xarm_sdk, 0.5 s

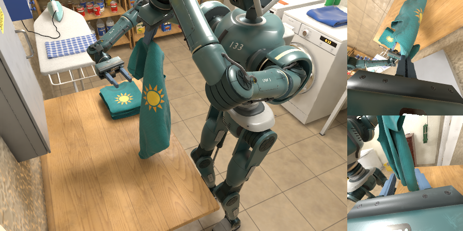R 459 -179 317, -25 95 -20, 97 26 1, 51. L 399 -6 565, 20 -38 -90, 87 49 -1, 3. Base. Camera 641 690 928, -31 -67 -68, -91 42 0
right.set_servo_cartesian([458.8, -178.8, 317.3, 177.8, -78.5, 107.0])
right.set_gripper_position(392)
left.set_servo_cartesian([399.1, -6.1, 564.5, -179.1, 25.2, 119.9])
left.set_gripper_position(20)
base.move(0.0, 0.0, 0.0)

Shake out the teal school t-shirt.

right.set_servo_cartesian([458.9, -178.7, 317.6, 177.8, -78.5, 107.0])
left.set_servo_cartesian([398.8, -6.1, 564.7, -179.1, 25.2, 119.9])
left.set_gripper_position(37)
base.move(0.1, 0.0, 0.0)
